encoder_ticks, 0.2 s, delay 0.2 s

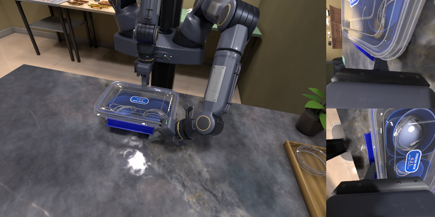R joints -59 64 -34 116 39 23 90, 344 -4 100, 1 0 -100, 100 1 1, 30. L joints 10 79 -5 58 37 62 -29, 571 87 41, -10 -76 -64, -14 65 -75, 0. Torso joints 579. Base. Camera 982 162 560, -74 -9 -67, -19 98 8
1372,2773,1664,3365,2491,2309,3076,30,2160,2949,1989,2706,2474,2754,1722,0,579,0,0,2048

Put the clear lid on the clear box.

1375,2775,1665,3364,2491,2311,3075,0,2149,2921,1989,2712,2470,2770,1743,0,579,0,0,2048
